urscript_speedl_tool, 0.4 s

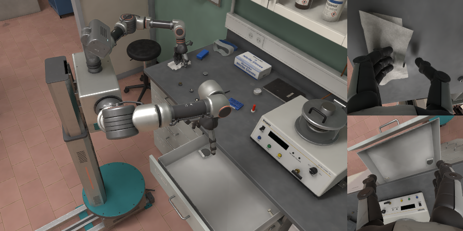R 135 899 786, 0 100 0, -32 0 95, 126, tips 0 -75 145, 23 74 147, 0 74 147, -23 74 147. L 65 1133 1644, 9 99 -14, 55 -17 -82, 50, tips 0 32 145, 23 -34 146, 0 -37 145, -23 -34 146. Base. Camera 2056, 0 70 71, 100 -1 0

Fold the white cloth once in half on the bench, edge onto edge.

speedl(in_tool([0.000, 0.000, 0.000, 0.00, 0.00, 0.00]), a=5) # right
rq_move(0) # right
set_thumb([0.000, 0.000, 0.000]) # right
set_index([0.000, 0.000, 0.000]) # right
set_middle([0.000, 0.000, 0.000]) # right
set_ring([0.000, 0.000, 0.000]) # right
speedl(in_tool([0.003, 0.014, -0.062, 0.03, 0.00, 0.00]), a=5) # left
rq_move(158) # left
set_thumb([0.000, 0.000, 0.000]) # left
set_index([0.000, 0.015, 0.003]) # left
set_middle([0.000, 0.015, 0.005]) # left
set_ring([0.000, 0.013, 0.004]) # left
set_base([0.000, 0.000, 0.000])
